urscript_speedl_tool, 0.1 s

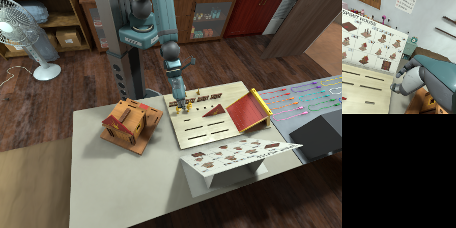R 105 568 428, 33 94 -2, -3 -1 -100, 11, tips 15 28 124, 15 65 126, 7 43 74. Base. Camera 1588, 7 84 54, 100 -8 0

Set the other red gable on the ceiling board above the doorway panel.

speedl(in_tool([0.192, -0.076, 0.134, 0.09, 0.07, -0.24]), a=5)
rq_move(227)
set_thumb([0.000, 0.000, 0.000])
set_index([0.000, 0.000, 0.000])
set_middle([0.000, 0.000, 0.000])
set_base([0.000, 0.000, 0.00])
